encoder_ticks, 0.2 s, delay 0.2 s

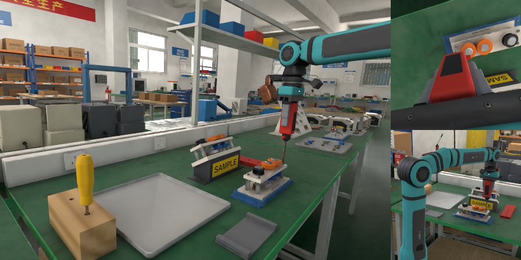R joints 39 -4 97 0 87 -17, 494 -351 226, 0 0 -100, 37 93 0, 42. Camera 500 513 340, 36 -91 -19, -93 -37 4
2493,2005,3151,2050,3033,1849,42

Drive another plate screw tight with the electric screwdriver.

2492,2006,3159,2049,3025,1850,32
